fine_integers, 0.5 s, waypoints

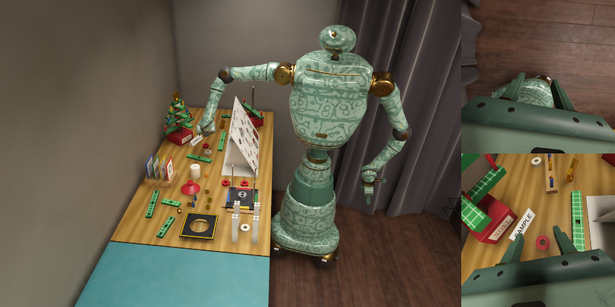R 54 -695 882, -63 -31 -72, -44 90 0, 59. L 26 338 581, -4 19 -98, 100 2 -4, 54. Base. Camera 1727 -22 1954, -79 -24 -56, -29 96 0
5407,-69546,88167,5404,-23192,2203,5915,2604,33835,58059,-20856,-21132,-1583,5381,0,0,0

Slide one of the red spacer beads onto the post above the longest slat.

5472,-69379,79851,5060,-23210,2131,5915,2614,33846,58046,-20857,-21132,-1583,5381,3,-9,6
